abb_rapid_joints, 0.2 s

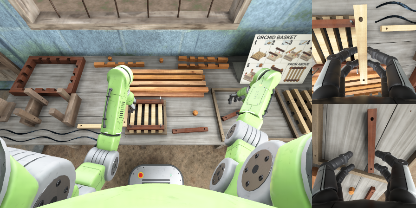R joints 34 2 54 38 142 116 -95, 474 -460 867, 0 1 -100, -93 -38 0, 52, tips 18 -34 146, 18 34 147, -18 34 147, -18 -34 146. L joints -11 -13 42 89 98 164 20, 436 157 928, 0 11 -99, 6 99 11, 15, tips 19 12 146, 18 -20 146, -18 -17 146, -18 14 146. Torso joints 779. Base. Head 0 62. Camera 98 -2 1607, 47 0 -88, 0 -100 0
T_ROB_R: MoveAbsJ [33.9,1.8,54.3,38.1,141.8,115.8,-94.6], vmax, fine, tool0;
T_ROB_R: g_MoveTo 51.6;
T_ROB_R: Set_thumb [18.4,-33.7,146.2];
T_ROB_R: Set_index [18.4,33.9,146.6];
T_ROB_R: Set_middle [-18.4,33.8,146.5];
T_ROB_R: Set_ring [-18.4,-33.5,146.5];
T_ROB_L: MoveAbsJ [-10.8,-13.5,41.5,89.3,98.1,164.5,19.5], vmax, fine, tool0;
T_ROB_L: g_MoveTo 15.2;
T_ROB_L: Set_thumb [18.9,11.7,146.0];
T_ROB_L: Set_index [18.4,-19.5,145.9];
T_ROB_L: Set_middle [-18.4,-17.4,145.9];
T_ROB_L: Set_ring [-18.4,14.0,145.8];
Set_torso [779.1];
Set_base [0.0,0.0,0.0];
Set_head [-0.1,62.0];

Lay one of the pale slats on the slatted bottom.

T_ROB_R: MoveAbsJ [36.9,1.5,54.6,37.5,141.9,114.8,-98.2], vmax, fine, tool0;
T_ROB_R: g_MoveTo 51.3;
T_ROB_R: Set_thumb [18.4,-33.8,146.2];
T_ROB_R: Set_index [18.4,34.0,146.5];
T_ROB_R: Set_middle [-18.4,33.9,146.5];
T_ROB_R: Set_ring [-18.4,-34.4,146.4];
T_ROB_L: MoveAbsJ [-10.8,-13.2,41.0,89.5,98.3,164.2,19.8], vmax, fine, tool0;
T_ROB_L: g_MoveTo 0.3;
T_ROB_L: Set_thumb [18.7,-15.0,130.3];
T_ROB_L: Set_index [18.4,17.4,126.0];
T_ROB_L: Set_middle [-18.4,20.5,123.9];
T_ROB_L: Set_ring [-18.4,-20.0,126.7];
Set_torso [780.0];
Set_base [-0.1,0.1,0.0];
Set_head [-0.1,61.9];
